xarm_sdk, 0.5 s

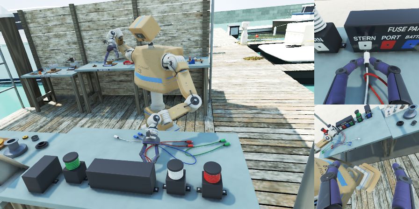R 221 -281 1283, 42 54 -73, 46 -82 -34, 126, tips 0 -74 146, 0 74 147. L 492 553 906, 62 54 -57, 66 -76 1, 9, tips 0 14 146, 0 -12 147. Base. Camera 879 1206 1562, -53 -74 -41, -78 61 -8
right.set_servo_cartesian([220.9, -281.3, 1283.3, -155.2, -36.3, 13.9])
right.set_gripper_position(850)
right.move_thumb(0.0, -74.4, 146.1)
right.move_index(0.0, 73.6, 146.7)
left.set_servo_cartesian([492.1, 553.1, 905.8, 179.5, -55.2, 41.4])
left.set_gripper_position(62)
left.move_thumb(0.0, 13.5, 145.7)
left.move_index(0.0, -12.2, 146.5)
base.move(0.0, 0.0, 0.0)

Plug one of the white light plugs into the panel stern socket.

right.set_servo_cartesian([220.8, -281.2, 1283.3, -155.2, -36.3, 13.9])
left.set_servo_cartesian([506.6, 569.9, 903.9, 179.8, -54.8, 41.9])
left.set_gripper_position(0)
left.move_thumb(0.0, -4.4, 138.0)
left.move_index(0.0, 13.9, 133.2)
base.move(0.1, -0.2, 0.0)
